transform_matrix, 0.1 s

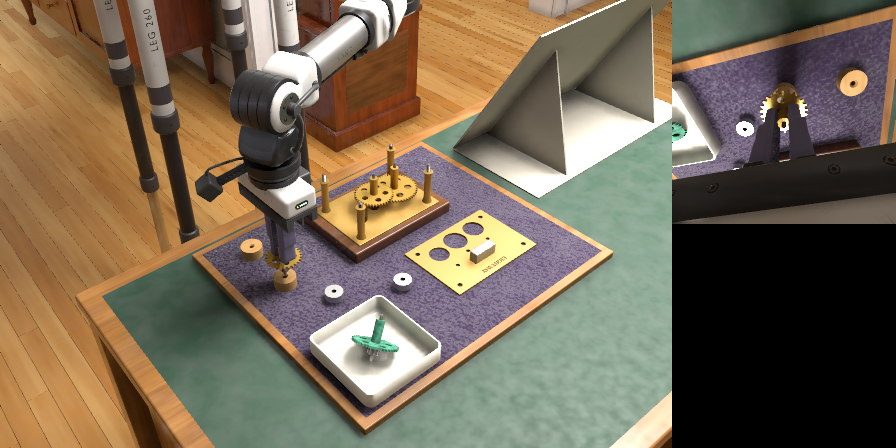R 775 -240 77, 0 0 -100, -100 -8 0, 11. Base. Camera 1427 -560 697, -66 41 -63, 56 83 -4
matrix: 0.079 -0.997 0.004 0.775 -0.997 -0.079 0.001 -0.240 -0.001 -0.004 -1.000 0.077; gripper: 0.011
base: 0.000 0.000 0.000

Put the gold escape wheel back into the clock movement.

matrix: 0.079 -0.997 0.005 0.772 -0.997 -0.079 0.002 -0.225 -0.002 -0.005 -1.000 0.116; gripper: 0.000
